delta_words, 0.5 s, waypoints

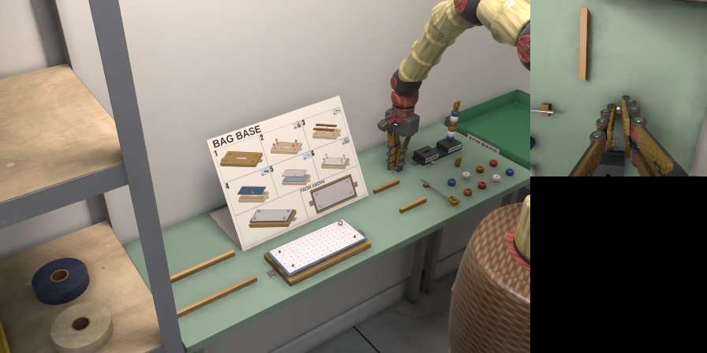R 368 956 1437, 0 100 0, -63 0 77, 10. Base. Camera 975, -2 57 82, 100 4 0

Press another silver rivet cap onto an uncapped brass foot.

R left 27 up 52 near 53 tipaway 0 close 10 B500500500
